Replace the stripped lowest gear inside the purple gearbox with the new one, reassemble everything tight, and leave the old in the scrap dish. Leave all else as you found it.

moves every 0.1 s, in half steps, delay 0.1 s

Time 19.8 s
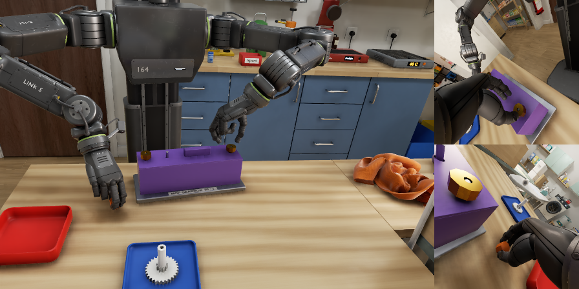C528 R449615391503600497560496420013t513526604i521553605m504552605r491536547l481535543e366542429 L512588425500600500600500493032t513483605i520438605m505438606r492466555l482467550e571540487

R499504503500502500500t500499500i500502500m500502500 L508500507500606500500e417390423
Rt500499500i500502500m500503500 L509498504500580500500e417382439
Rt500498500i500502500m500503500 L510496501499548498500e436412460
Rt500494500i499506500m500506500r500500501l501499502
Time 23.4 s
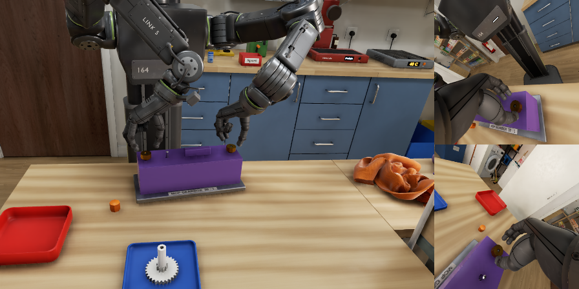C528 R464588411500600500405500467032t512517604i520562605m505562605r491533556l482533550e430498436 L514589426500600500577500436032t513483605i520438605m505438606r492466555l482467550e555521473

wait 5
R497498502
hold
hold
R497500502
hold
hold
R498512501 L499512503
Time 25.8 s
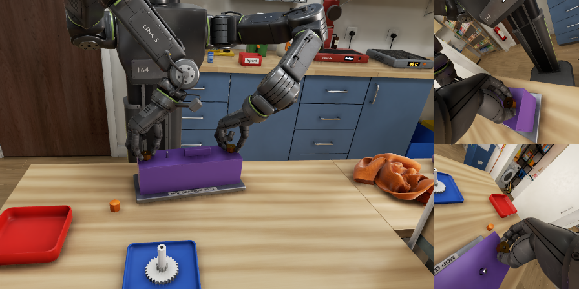C528 R463594411500600500420500440016t512525604i520553605m505553604r491533553l482533548e430499435 L514594426500600500593500463016t512475604i520446605m505446605r492466552l483467547e561526477

R498498501502356499500t504527489i497485495m500488495r500500498l501500498e372518460 L499498503500354500500t505472488i498513496m500515494r500500498l500500498e558488591
R498500501501360497500t503523491i497488496m500490496r500500498l500500498e356536457 L498498501498356501500t506471487i498515495m500516493r500500498l500500498e537462578
R499500503499366498500t502518494i497490497m499492497r500500498e341560459 L497498502498364501500t505474488i498515495r500500498
R499500503499384498500t501514496i498492498m500495498r500500498l500500498e348572466 L497498502497384504500t505476490i498513495m499514494r500500498l500499498
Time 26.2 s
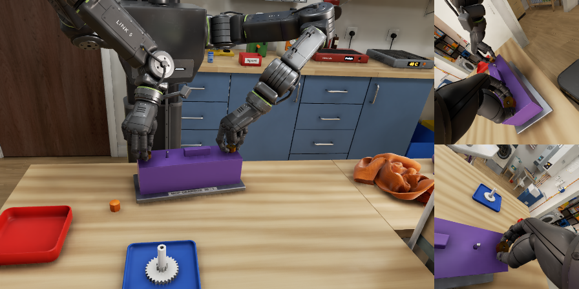C528 R463594411500600501486501401016t513525604i520554605m505552605r492533551l482533546e413500431 L514594426502600500591498540016t512474604i520445605m505446605r492466550l482467545e571525491

R497500502499406498500t501510497i499493498m500496498r500501498l500501498e370572477 L497498504497408504500t503479492i498512496m500512495r500499498e445380496
R497498502499424498500t501509497i499493498e395564488 L498498505497426504500t502480492i498510497m500509496e454414492
R498500501499434498500r500501499e412560494 L498498508499436503500t502481493i498509497m500508497l500499499e483470498
R499500503500434500500t501515496i499490497m500493498r500501499l500501499e419558499 L497498506501436502500t502482494m500508497r499499499e519530505
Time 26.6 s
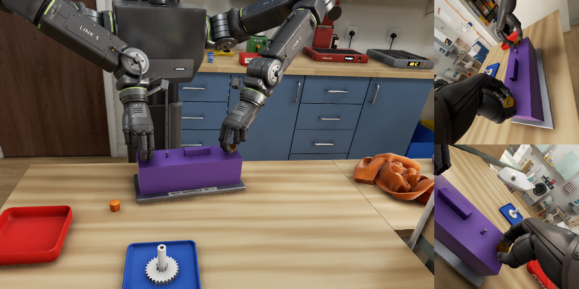C528 R463594411500600500539500408017t513524604i520555605m505553605r492534549l482534544e391510426 L514594426501600500558500581016t513475604i520445605m505447605r492465548l482466543e566508493

R499500503500414500500t501523492i498486495m500489496e413564508 L497500504501414502500t502485495i499508498m500508497e539580503
R497500504501394502500t502526490i498485495m500489495r500501499 L499498503498390501500t504483494i499509497m500511495
R497500502499410498500t502524490i498486495r500501499l500501500 L501496502496404500500t505482494i499510497r500499500
R497498502500444496500t502522491m499489495 Lt506479492i498512496m500513494
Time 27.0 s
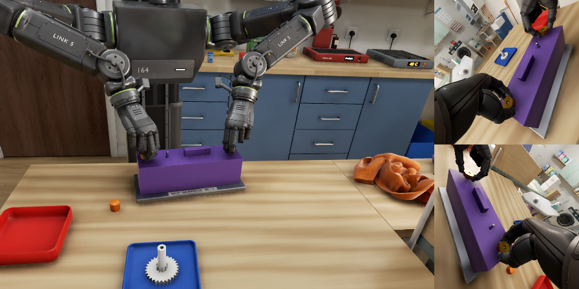C528 R463594411498600500578502437016t513525604i520554605m505553605r492535547l482535543e377519427 L514594426500600501514499599016t511474603i520445605m505445605r491465547l482465543e569516493

Rt502520493i498487496m499490496r500501499 L499496503497474499500t505475490i498514496m500514494
Rt502518494i498488497m500491497 L499498503t504474489i498514495
R499500503t501516495i498489497m500492497
Rt501513496i499490497m500493498 Lt504476490i498513495
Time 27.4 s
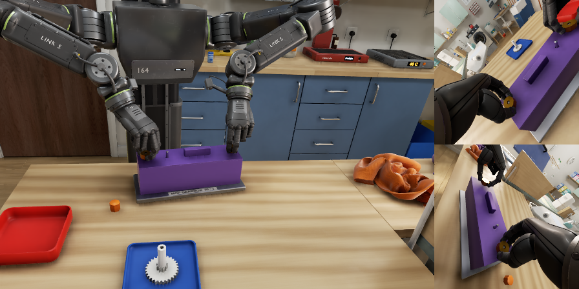C528 R463594410500600500587499451016t513525604i520555606m505553605r492536547l481535543e374519429 L514594426500600499496500600016t513474604i520445605m506446605r491464547l482465543e569519491

Rt500510497i499492497m500495498 Lt504478491i498512496m499512495
Rt500509498i499493498 Lt504479492i498511496m499511495
Lt503480493m499511496
Rt501514496i499491497m500494498 Lt503487496i499507498m499508497
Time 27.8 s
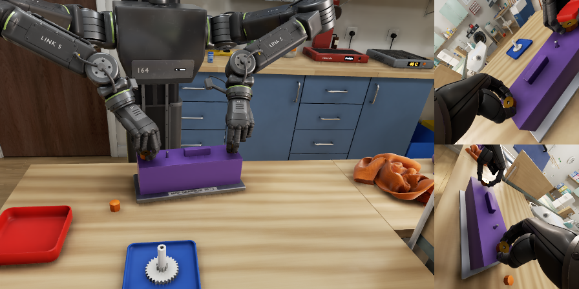C528 R463594410500600500587500451017t513524604i520555605m505553605r492536547l481535543e374519429 L514594426500600500496500600016t513475604i520445605m506446605r491464547l482465543e569519491

Rt501515495i499490497m500493497 Lt502488496m499507497
hold
Lt502487496
Rt501516495i498489497 Lt503483494i499510497m500509496
Rm500492497 Lt503480493i499511497m500510496
Rt501517494 Lt503479493
L497498504t503479492i498512496m500511496
Rt501515495m499493497 Lt503480493
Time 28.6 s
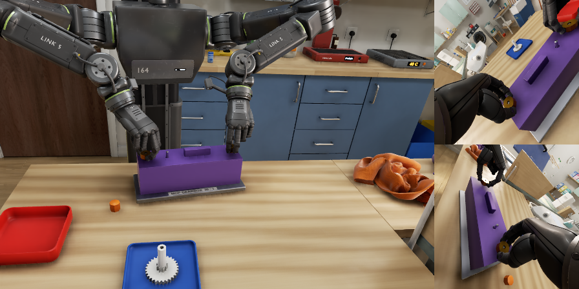C528 R463594410500600500587500450016t513525604i520554606m506553605r492536547l481535543e374519429 L514594426500600500496500600016t513475604i521445605m504446605r491464547l482465543e569519491

Lt503482493i498511496m500510496
Lt503481493
Lt503480492i498512496m500511495
Lt503478492
Lt503479492
R503500501t501509498i499494498m500496499e506510494 Lt502488497i499507498m500506498
R515500494t500501500i500499500m500499500e514520488 Lt500499500i500501500m500501500
R520500486t500499500i500501500m500501500e519524485 Lt500501500i500499500m500499500
R515500478t500500499i500503500m500503500e512518489 L497500504t500501500i500499500m500499500
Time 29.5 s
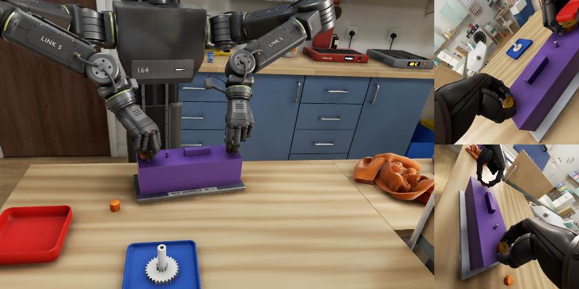C528 R464594410500600500587500450018t512522605i520553605m505552605r492536547l481535543e374520428 L514594426500600500496500600018t513475604i520444605m504446606r491464547l482465543e569519491

R510500474t500503499i500504500m500504500 Lt501502500i500498500m500499500
R509500475t500505499i500504500m500504500 Lt501503500i500498500m500499500
R513500479t500504499i500506500m500506500r500499501l500500501 L500500496t500506500i500495500m500495499r500500501l500501501
R524498486t501505499r500498505l501498504 L501500481i500496500m501494499r500500503l500502505
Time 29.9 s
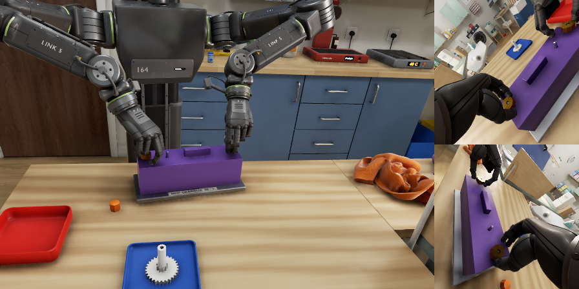C528 R465594406500600500587500450031t511513605i520557605m505556605r492536547l481535543e376523427 L513594426500600500496500600023t513478604i520442605m504443606r491464547l482465543e569519490

R533498493t502505499r500499504l500499503 L499500473i500498500r500501504l500501504
R534498504t503506500r500499506l500498504 L489500476m501499500
R531498515t506507500m500501500l500500503 L483498482r500502505l500500501
R521498525t508506500r500500504l500500501 L482498485r500502503l500500501
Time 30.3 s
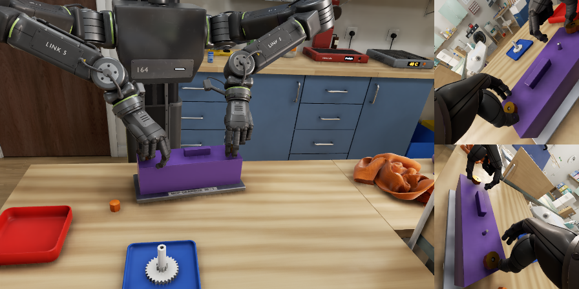C528 R469594404500600500587500451034t507514604i520562605m505561605r492534552l481534547e380523425 L513594423500600500496500600037t512488605i520438605m505437605r492465551l481466547e567519488

R507498533t509502500r500500502l501500502 L489498481t500493500r500501503l500500501
R490500535t508498501l501499502 L500498475t500491500l501500501
R478500531t506495501 L509498472t500490499l501500501
R474500519t504492502 L519498473t498489499l500500501
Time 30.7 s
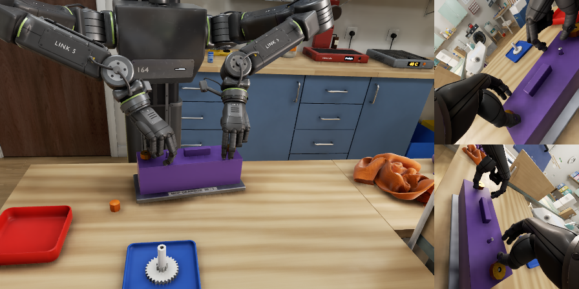C528 R472594408500600500587500451024t514525603i520562605m505562605r492534555l482533549e381523425 L511594420500600500496500600038t515489605i520438605m505438605r492466555l482466548e565519485

R473502506t501490502 L527500483t495490498l500500501
R476502495t497489502 L530500497t493493499
R479500487t494490501e486494508 L530500513t492498499
R484500479t492492500 L522500527t493502500l500500501
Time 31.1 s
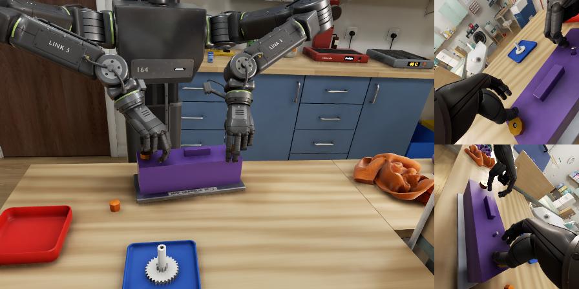C528 R468594410501600500587500450031t521519605i520562605m505562605r492534555l482533550e377523426 L514594416500600500496500600025t516476603i520438605m505438605r492466555l482467549e566519485

R490498474t490496500 L514500533t494506501
R497498474t490501499 L502500531t498508501
R508498477t491505499 L491500525t500510502l501501500
R522498485t495506499 L481500520t502511502
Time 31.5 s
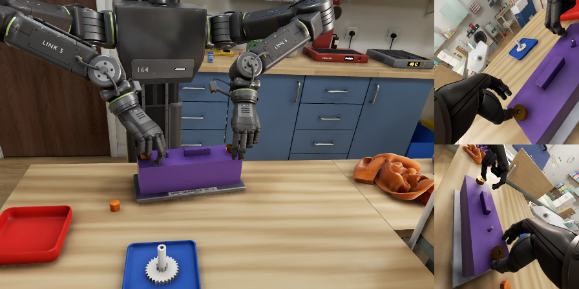C528 R466594406500600500587500450041t513508605i520562605m505562605r492534555l482533550e376522427 L517594420500600500496500600023t508474603i520438605m505438605r492466555l482467550e569520490

R529498495t498506500 L473500513t505510502
R531498506t502505500 L469500506t507508501
R525498516t505505500 L469500497t509504501
R516498525t507505500 L473498488t510499501
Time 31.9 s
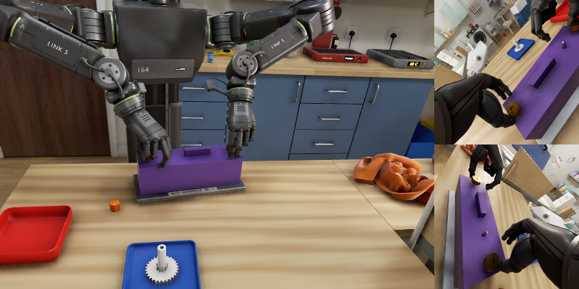C528 R470594404500600500587500451036t505513604i520562605m505562605r492534555l482533550e380522425 L514594423500600500496500600037t506488604i520438605m505438605r492466555l482467550e568520489

R504500532t509503501 L485498481t508495500e483494478
R490500535t510499501 L498498476t504494500e486494483
R479500532t510495502 L510498474t501493500
R474502524t508490502 L517498477t499494500
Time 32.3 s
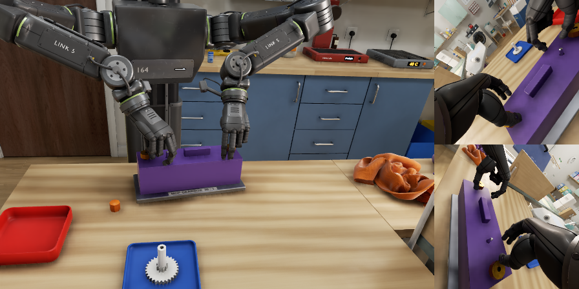C528 R472594408500600500587500451024t510526603i520562605m505562605r492534555l482533550e381522425 L511594420500600500496500600037t517488605i520438605m505438605r492466555l482467550e566519485

R473502509t503487502 L523498485t496494499
R474502494t499487501 L529500498t493495499
R479500487t496491501 L528500505t491497499
Rt495495500 L521502509t490500500
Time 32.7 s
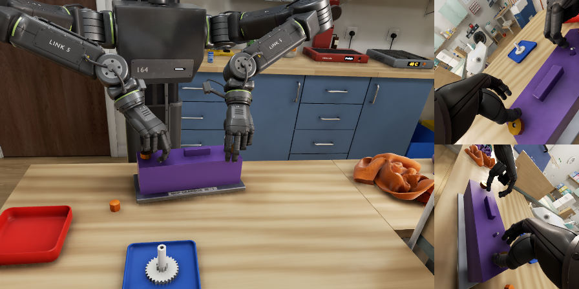C528 R467594410501600500587500450034t520515605i520562605m505562605r492534555l482533550e377523426 L513594417500600500496500600029t521480604i520438605m505438605r492466555l482467550e566519485

Rt494499500 L512502509t490504501
Rt495502500 Lt492507501
Rt496504500 Lt494509501
Rt496506499 Lt497509501
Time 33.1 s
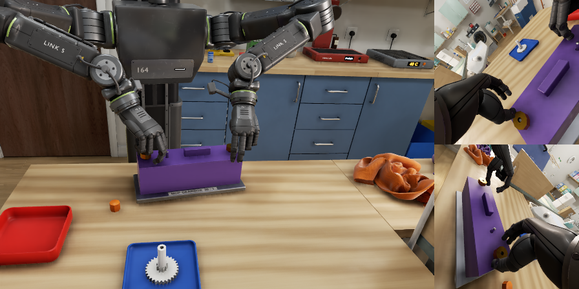C528 R466594409500600500587500450040t514509605i520562605m505562605r492534555l482533550e376523427 L516594417500600500496500600025t511476604i520438605m505438605r492466555l482467550e567520487

Rt497507499 Lt499510501
Rt497507499 Lt501509501
Rt497508499 Lt502510501
R500498500t497509499 L499500507t503510501
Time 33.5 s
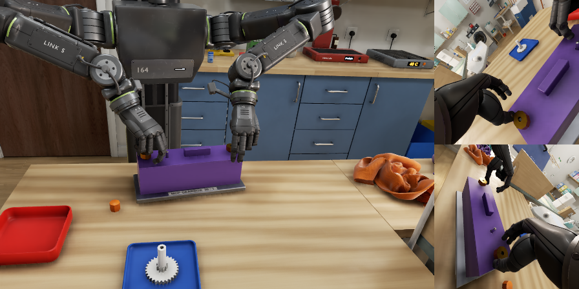C528 R466594409500600500587500450039t513511605i520562605m505562605r492534555l482533550e376523427 L516594417500600500496500600029t507480604i520438605m505438605r492466555l482467550e567520487

R498498492t498510499 L503500517t505510501
R497498483t498511499 L504500528t506510501
R502498478t499512499 L500500532t507510501
R509498479e518492495 L492498530t507509500
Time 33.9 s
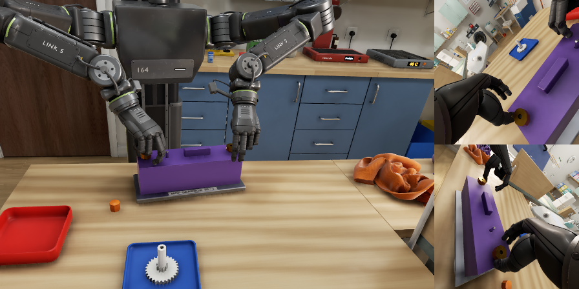C528 R466594408500600500587500450037t511512605i520562605m505562605r492534555l482533550e375523427 L517594418500600500496500600031t508482604i520438605m505438605r492466555l482467550e568520489

R519498485t501511498 L482498521t508506500
R529498491t503509499 L476498514t508502500
R533500502t504506499 L471500505t506497500
R529500511t504501500 L471500498t503495500e482494476
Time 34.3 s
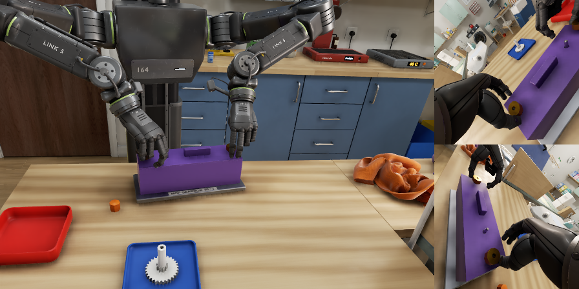C528 R468594404500600500587500451027t509522603i520562605m505562605r492534555l482533550e378522426 L515594422500600500496500600041t514492605i520438605m505438605r492466555l482467550e569520489

R520500523t504498501 L477498492t500494500
R507498528t503496501 L485498486t497494500
R494498533t503494501 L494498478t496493500
R481500531t503492501 L503498473t496494500
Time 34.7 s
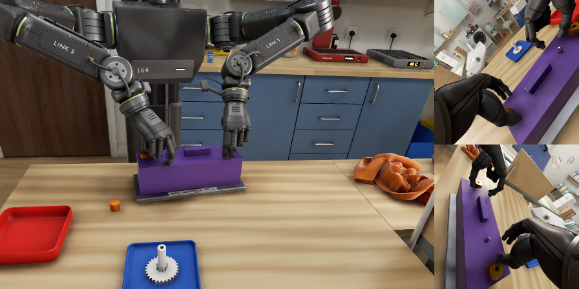C528 R472594407500600500587500451025t512525603i520562605m505562605r492534555l482533550e382522425 L511594421500600500496500600036t517487605i520438605m505438605r492466555l482467550e566519486

R476500523t501490501 L516498475t496494499
R472502511t499487502 L524498482t494493499
R473502497t497487502 L531500494t492494499
R476502486t495489501 L532502507t491497499
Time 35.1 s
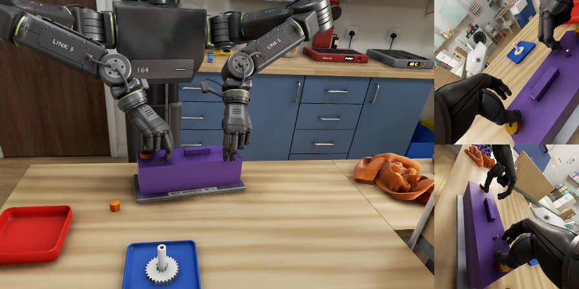C528 R469594411501600500587499450028t518521604i520562605m505562605r492534555l482533550e379523426 L512594417500600500496500600031t518482604i520438605m505438605r492466555l482467550e565519485

R483500478t493493500 L526502522t491501500
R488498475t492497500e497492504 L519502533t493505500
R498498476t493502500e506492499 L505500534t495509501
R505498481t496504500 L494500531t498511502
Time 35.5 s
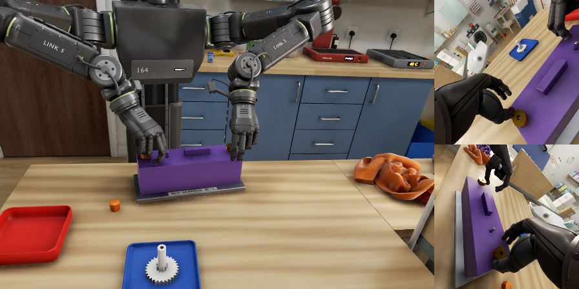C528 R466594408500600500587500450041t513508605i520562605m505562605r492534555l482533550e376523427 L516594418500600500496500600022t510473603i520438605m505438605r492466555l482467550e568520488

R518498487t500506500 L483500523t501512502
R526498492t503506500 L475500516t504510502
R531498501t504507499 L470500508t506507501
R529500511t506508499 L469500499t508504501e482494476
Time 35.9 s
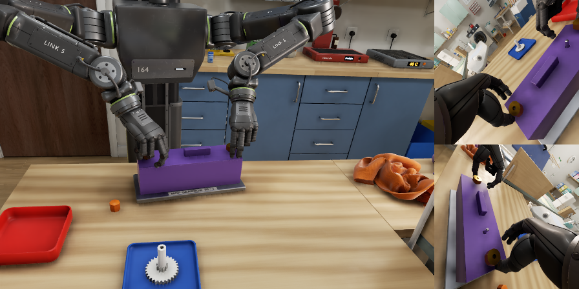C528 R468594404500600500587500451038t507511605i520562605m505562605r492534555l482533550e378522426 L515594422500600500496500600034t505485604i520438605m505438605r492466555l482467550e569520489

R520500523t507507499 L475498491t509499501
R509500532t508504500 L482498485t509495500
R495500535t508500501 L493498476t506492500
R482500533t507496502 L505498472t503492499
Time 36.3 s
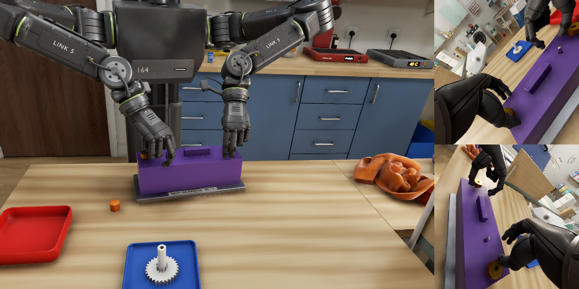C528 R472594406500600500587500451026t510523603i520562605m505562605r492534555l482533550e382522425 L511594421500600500496500600039t514490605i520438605m505438605r492466555l482467550e566519486

R474500524t505492502 L516498475t500493499
R473500513t502490502 L522498483t497494499
R474502499t498489501 L528500496t495495500
R477502488t495490501 L530500508t492496500
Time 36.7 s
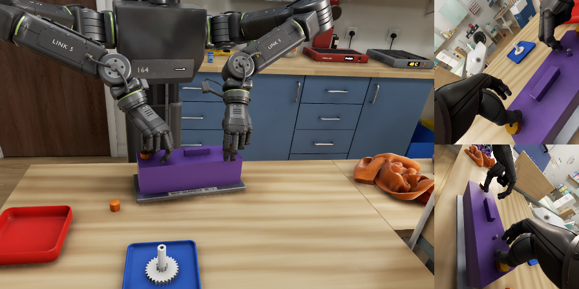C528 R469594410500600500587500450026t520523604i520562605m505562605r492534555l482533550e378522426 L512594417500600500496500600032t520483604i520438605m505438605r492466555l482467550e565519485

R481500479t493492501 L526502522t491499500
R488498475t491495500e497492504 L519502533t490504500
R497498474t490500500 L508502535t491509501
R506498478t491504499 L497502531t493514502
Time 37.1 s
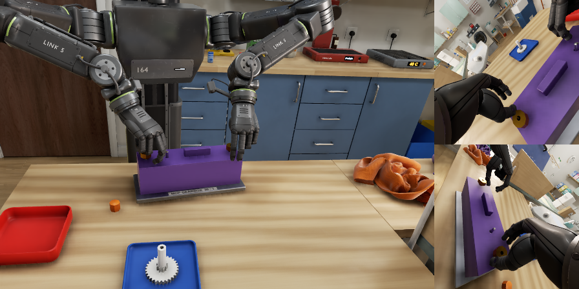C528 R466594408501600500587500450040t518509605i520562605m505562605r492534555l482533550e376522427 L516594418500600500496500600020t514471602i520438605m505438605r492466555l482467550e568520488

R520498486t495506499 L484502525t498517503
R528498493t499506499 L476500518t501515502e491496489
R531498503t501506500 L470500508t505511501e487494482
R527500512t504506500 L468500500t507505501e482494476
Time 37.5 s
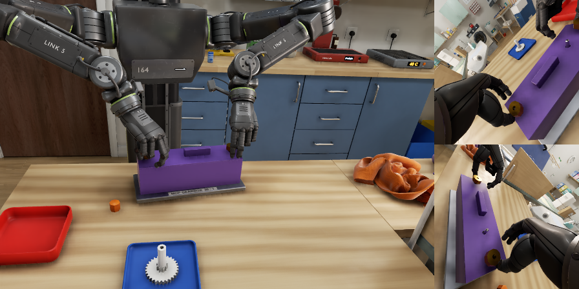C528 R468594404500600500587500451036t507513604i520562605m505562605r492534555l482533550e379521426 L515594422500600500496500600034t504485604i520438605m505438605r492466555l482467550e569520490

R519500521t506506500 L475500491t506500500
R508500530t508504500 L485498486t505496500
R495500535t509501501 L497498479t504494500
R483500535t509497502 L506498474t502493500
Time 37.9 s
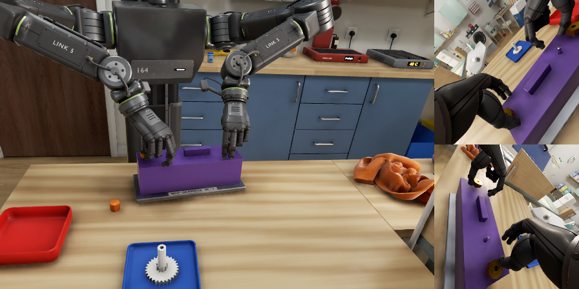C528 R472594406500600500587500451027t507522603i520562605m505562605r492534555l482533550e382521425 L511594421500600500496500600041t513492605i520438605m505438605r492466555l482467550e566519486

R475502525t508492502 L516498475t500492500
R471502514t505488502 L521498481t497490499
R473502497t501487502 L527500491t494489499
R477502488t497488501 L531500501t491491499
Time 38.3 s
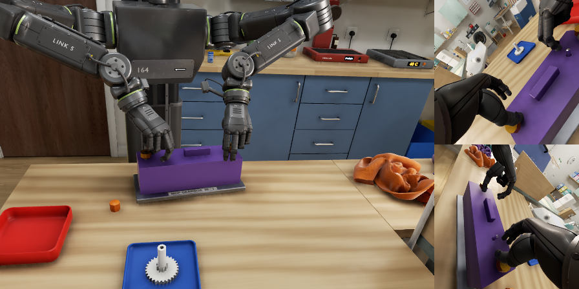C528 R469593411500600500587500450026t519524604i520562605m505562605r492534555l482533550e379522426 L512594417500600500496500600037t521488605i520438605m505438605r492466555l482467550e565519485

Rt494492501 L525502509t489495500
R493500495t492497500 Lt489501500
Rt491501500 Lt491505500
Rt491503499 Lt494507501
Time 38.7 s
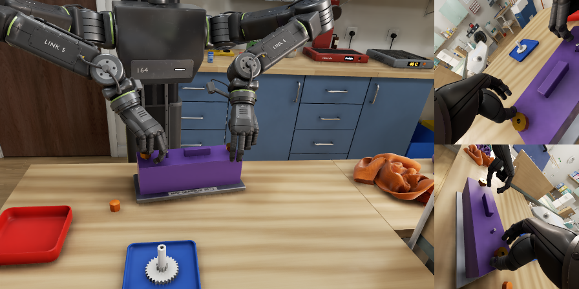C528 R466594409501600500587500450039t518510605i520562605m505562605r492534555l482533550e376522427 L516594417500600500496500600023t513474603i520438605m505438605r492466555l482467550e567520487

Rt493506499 Lt497508501
Rt496507499 Lt500507501
R500498500t499507499 L500500504t502507501
R499498494t500508499 L503498514t503507501
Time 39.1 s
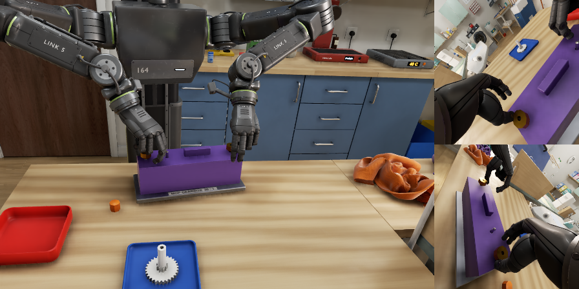C528 R466594409500600500587500450038t510511605i520562605m505562605r492534555l482533550e376522427 L516594417500600500496500600029t507480604i520438605m505438605r492466555l482467550e567520488

R498498485t501509499 L505498525t504507501
R500498479t501510499e508494498 L502500531t505507501
R507498480t501511499 L493500529t506507501
R519498485t502510499 L483500523t507506501
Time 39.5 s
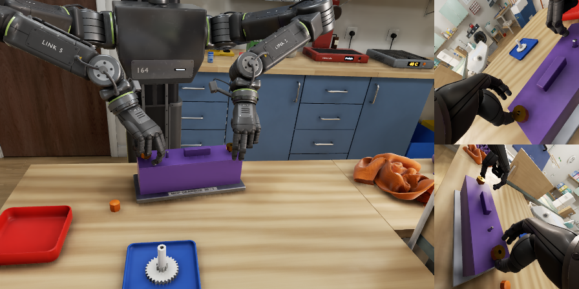C528 R466594407500600500587500450037t510513604i520562605m505562605r492534555l482533550e376522427 L517594420500600500496500600031t508482604i520438605m505438605r492466555l482467550e569520490

R529498491t503509500 L476498514t508503500
R532498500t505508500 L471498505t508501500e484492479
R531498510 L469498499t508498500
R522500522t506503500 L473498492t507494500
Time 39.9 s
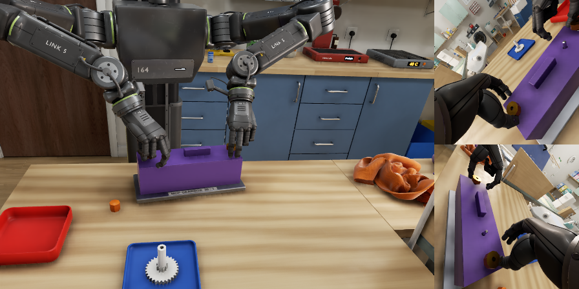C528 R469594404500600500587500451029t509521604i520562605m505562605r492534555l482533550e380521426 L514594422500600500496500600040t511491605i520438605m505438605r492466555l482467550e568520489

R509500529t505499500 L480498486t504492500
R495500532t503497500 L493498479t501493499
R483500530t502494501 L503498473t499494499
R476500523t501492501 L514498476t497496499
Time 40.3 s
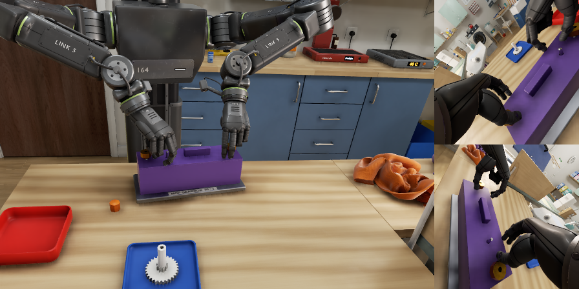C528 R472594408500600500587500450024t515525603i520562605m505562605r492534555l482533550e382522425 L511594420500600500496500600034t518485605i520438605m505438605r492466555l482467550e566519485

R473500513t499489502 L521500481t495497500
R472500500t497488502 L527500494t493498500
R477500488t495491501e486494508 L529500507t492499500
R483500478t493494500e490492506 L528502521t491502500
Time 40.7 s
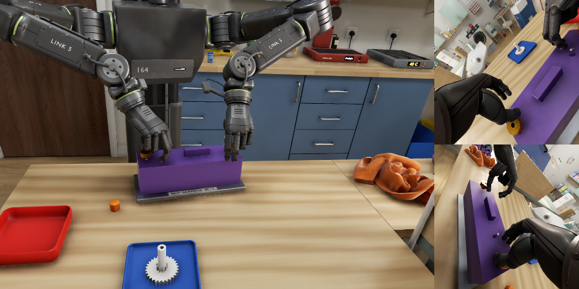C528 R468594411500600500587500450032t518518605i520562605m505562605r492534555l482533550e378522426 L513594417500600500496500600029t519480604i520438605m505438605r492466555l482467550e566520485

R491498475t494499499e499494503 L522502531t491505501
R499498478t496503499 L511502535t493509501
R507496480t498505499 L495502532t497512502
R517498486t500506500 L483500523t500510501
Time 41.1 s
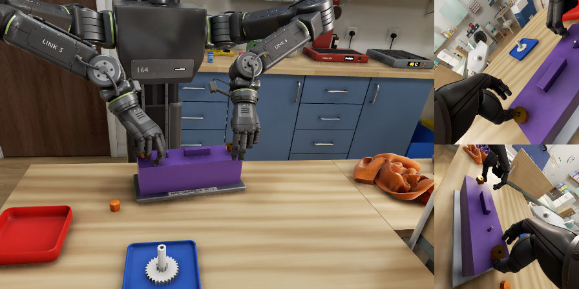C528 R466594406500600500587500450039t511510604i520562605m505562605r492534555l482533550e376521427 L517594420500600500496500600027t508478604i520438605m505438605r492466555l482467550e569520489

R526498490t501506500 L476498514t503506501
R531500501t503506500 L472498504t504502500
R531498510 L471498498t505499500e483492478
R522500522t505504500 L477500492t505496500
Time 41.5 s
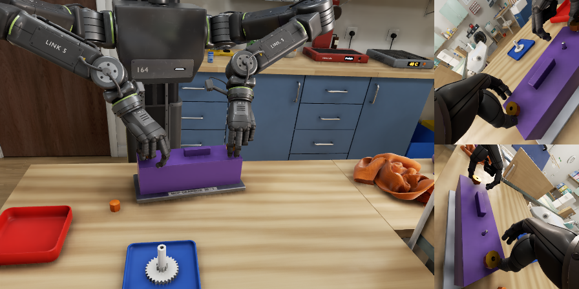C528 R469594404500600500587500451033t508516604i520562605m505562605r492534555l482533550e380521426 L514594422500600500496500600039t508490605i520438605m505438605r492466555l482467550e568520489

R509500532t507501501 L483498486t504493500
R494500533t506498501 L494498478t502492500
R482500533t504495501 L505498472t500492500
R474502524t502492501 L515498473t498493499
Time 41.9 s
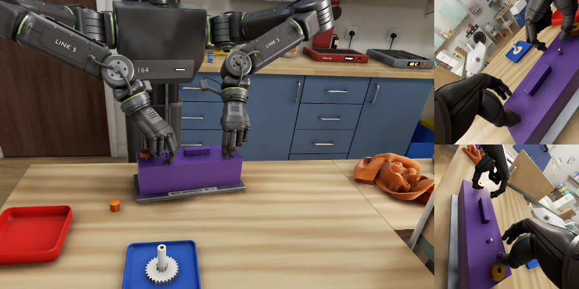C528 R472593408500600500587500451025t514524604i520562605m505562605r492534555l482533550e382521425 L511594420500600500496500600037t515488605i520438605m505438605r492466555l482467550e566519485

R472502511t499491501 L523500480t496493499
R476500498t497492501 L528502493t494495499
R477500492t494494500e484492509 L532502507t493499500
R473500497t493498500e476496511 L526502522t493503500
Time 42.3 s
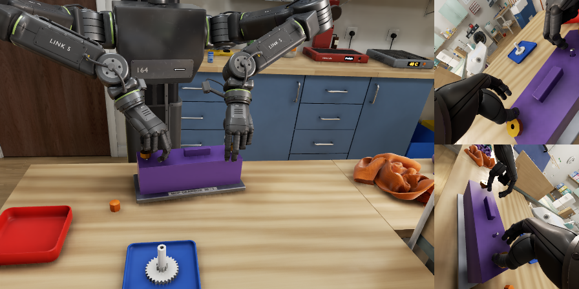C528 R468594410501600500587500450034t519515605i520562605m505562605r492534555l482533550e378522426 L513594416500600500496500600026t517477604i520438605m505438605r492466555l482467550e566519485

R470500508t494501500e472508511 L519500533t495506501
R475498512t496503500e477514508 L505500534t498509501
Rt499504500e484512504 L494500531t500509501
Rt501504500 L482498521t502507501
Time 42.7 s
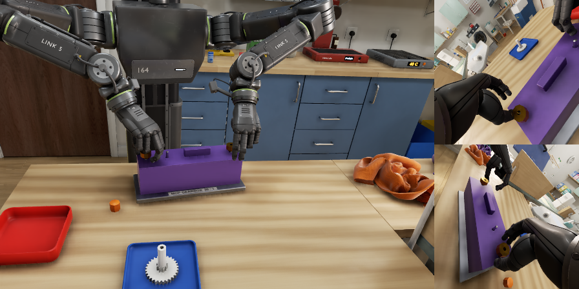C528 R464594410500600500587500450036t511513605i520562605m505562605r492534555l482533550e373522428 L517594420500600500496500600028t509479604i520438605m505438605r492466555l482467550e569520490

Rt501504500i500497500m500498501 L478500517t504498501i500503500m500502500
Rt501507500i500495500m500496501 L480500521t505498500i500505500m500505500
Ri500495500m500495500 L486500528t505497500i500505500
Rt500506500i500495500m500494500 L494498526i499505500m500505500
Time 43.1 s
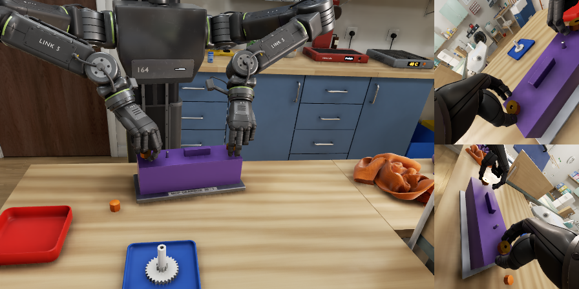C528 R463594411500600500587500450029t512519605i520559605m505560606r492534555l482533550e372523428 L514594423500600500496500600032t509485605i520441605m505440605r492466555l482467550e569520490

Rt500503499i500498500m500498499 Li500504500m500505500
Rt501509497i499495498m500496498r500500499l500500499 Lt501493499i499503499m500502499
R499498503t502517494i499492497m500493496r500500497l500500498 Lt501484497i499506498m500505498r500500498l500500498
R499494503t502521492i498489496m500490496 L497494504t502477494i498511497m499509496
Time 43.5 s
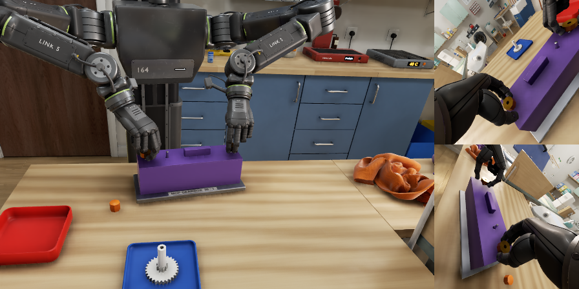C528 R463594410500600500587500450019t512524604i520556605m505555605r492534555l482533550e372523428 L514594426500600499496501600025t513482604i520444606m505444605r492466555l482467550e570520491

R499490503m500491497l501500498 L497490504t502481494i498511497m499510496r500500497l501500498e495488498
R499490503t502516495i499490498m500493498r500500498l501500498 Lt502481493i498514496m500512495l501500498
Rt502512496i499491498m500495498r500500498 L499494503t502481493r500500498
R499496503t502513496r500500498l500500498 Lr500500498l500500498
